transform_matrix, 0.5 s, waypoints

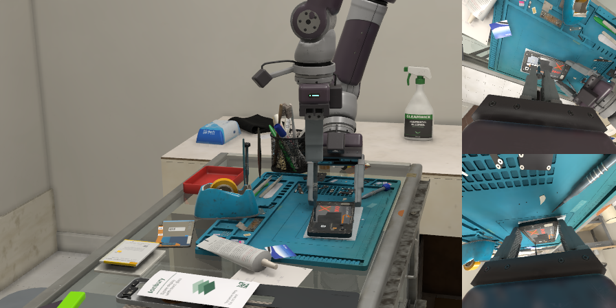R 402 74 25, -8 60 -80, -99 -14 0, 74. L 415 180 141, 0 0 -100, 24 -97 0, 14. Base. Camera 121 1414 486, 33 -91 -26, -94 -33 -3
right matrix: 0.113 -0.990 -0.084 0.402 -0.790 -0.141 0.596 0.074 -0.602 -0.002 -0.798 0.025; gripper: 0.074
left matrix: 0.971 0.239 0.002 0.415 0.239 -0.971 -0.004 0.180 0.001 0.005 -1.000 0.141; gripper: 0.014
base: 0.000 0.000 0.000

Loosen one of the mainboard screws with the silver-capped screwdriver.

right matrix: 0.104 -0.992 -0.076 0.402 -0.793 -0.129 0.595 0.073 -0.600 -0.001 -0.800 0.025; gripper: 0.068
left matrix: 0.971 0.238 0.002 0.416 0.238 -0.971 -0.004 0.180 0.001 0.005 -1.000 0.138; gripper: 0.000
